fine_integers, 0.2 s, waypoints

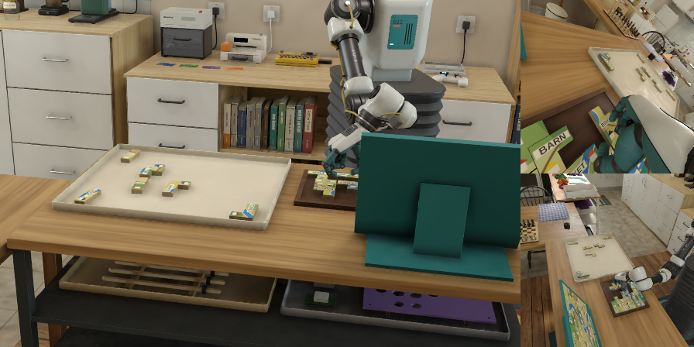R 569 -309 53, 0 -1 -100, 13 -99 1, 23, tips 16 20 106, 16 74 108, 6 43 74, -10 40 66, -22 39 60. Base. Camera 2244 -842 708, -92 17 -35, 17 98 3
56911,-30887,5298,31261,2000,-18,2346,1622,2003,10635,1650,7351,10779,608,4346,7380,-980,4035,6572,-2166,3875,5951,0,0,0

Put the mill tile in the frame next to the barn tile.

56868,-30953,5314,31267,2000,-6,2302,1616,1998,10635,1593,7331,10765,609,4347,7390,-982,4035,6552,-2131,3884,5902,-570,-4616,-537
